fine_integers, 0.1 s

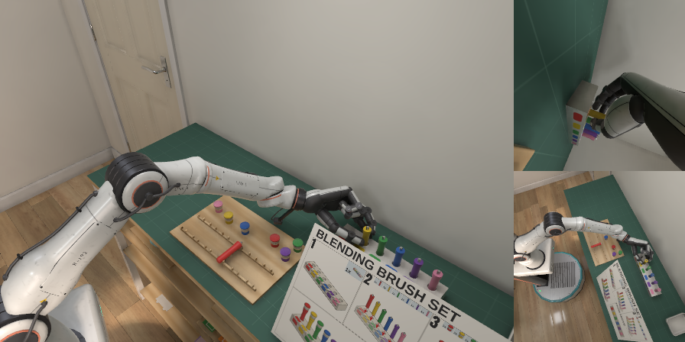R 888 -103 64, 20 -92 -34, 98 21 2, 21, tips 21 46 176, 33 88 178, 8 89 178, -14 61 79, -31 59 72. Camera 307 -573 856, 37 69 -62, 86 -50 -4
88825,-10271,6388,12828,15670,-8747,2060,2077,4647,17640,3309,8799,17794,829,8875,17759,-1399,6097,7920,-3129,5908,7248

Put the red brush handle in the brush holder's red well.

88827,-10252,6441,12830,15670,-8745,2736,2082,4216,17642,3308,9029,17798,827,9100,17761,-1396,5822,8713,-3074,5629,7828
